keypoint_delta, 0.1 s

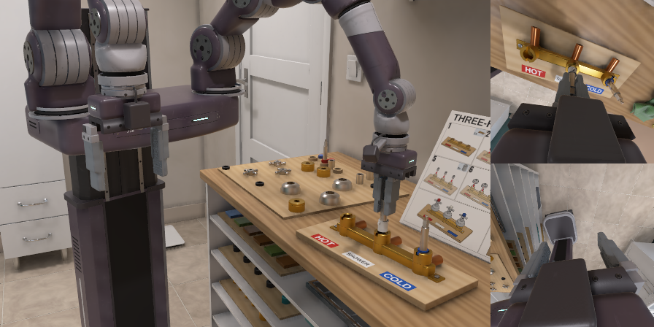R -177 232 720, 0 100 0, -76 0 -65, 94. L 280 375 936, -1 100 1, 66 1 -75, 13. Base. Camera 491, 0 29 96, 100 1 0

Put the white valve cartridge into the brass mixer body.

R500500500500500500500500500 L500508500492500510509501491
